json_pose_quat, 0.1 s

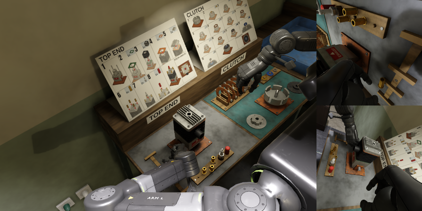R 341 -232 1091, 0 0 -100, 49 87 0, 13, tips 16 27 124, 16 66 126, 6 44 74, -10 40 66, -21 39 59. L 402 143 912, 75 33 -57, -5 89 46, 15, tips 15 -26 124, 15 -67 125, 7 -44 74, -10 -40 66, -22 -39 59. Base. Camera -42 435 1787, 58 -37 -72, -62 -78 -10
{"right": {"position": [0.341, -0.232, 1.091], "rotation": [0.001, -0.251, -0.968, 0.000], "gripper": 0.013, "thumb": [0.016, 0.027, 0.124], "index": [0.016, 0.066, 0.126], "middle": [0.006, 0.044, 0.074], "ring": [-0.010, 0.040, 0.066], "little": [-0.021, 0.039, 0.059]}, "left": {"position": [0.402, 0.143, 0.912], "rotation": [0.407, 0.079, 0.881, 0.226], "gripper": 0.015, "thumb": [0.015, -0.026, 0.124], "index": [0.015, -0.067, 0.125], "middle": [0.007, -0.044, 0.074], "ring": [-0.010, -0.040, 0.066], "little": [-0.022, -0.039, 0.059]}, "base": [0.000, 0.000, 0.000]}

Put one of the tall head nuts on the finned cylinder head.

{"right": {"rotation": [0.000, -0.251, -0.968, 0.000], "thumb": [0.015, 0.027, 0.124], "index": [0.015, 0.066, 0.126], "middle": [0.006, 0.044, 0.075]}, "left": {"position": [0.403, 0.143, 0.907], "rotation": [0.435, 0.092, 0.862, 0.242], "gripper": 0.014, "thumb": [0.015, -0.027, 0.124], "index": [0.015, -0.068, 0.125], "ring": [-0.010, -0.041, 0.066], "little": [-0.021, -0.039, 0.059]}}
